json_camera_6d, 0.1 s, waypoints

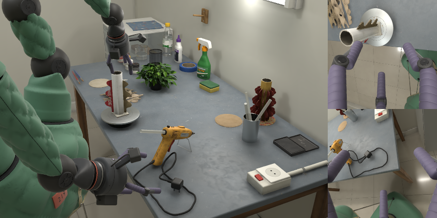R -46 173 918, 69 18 70, 62 35 -70, 102. L -159 -159 1446, 6 66 75, 78 44 -45, 71. Camera 1574, 0 -89 -46
{"right": {"position": [-0.046, 0.173, 0.918], "rotation": [0.372, -0.920, -0.125, 0.625, 0.348, -0.699], "gripper": 0.102}, "left": {"position": [-0.159, -0.159, 1.446], "rotation": [0.625, -0.611, 0.486, 0.778, 0.438, -0.450], "gripper": 0.071}}

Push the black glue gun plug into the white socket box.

{"right": {"position": [-0.046, 0.173, 0.918], "rotation": [0.371, -0.920, -0.125, 0.625, 0.347, -0.700], "gripper": 0.102}, "left": {"position": [-0.119, -0.141, 1.365], "rotation": [0.657, -0.594, 0.463, 0.750, 0.453, -0.482], "gripper": 0.071}}
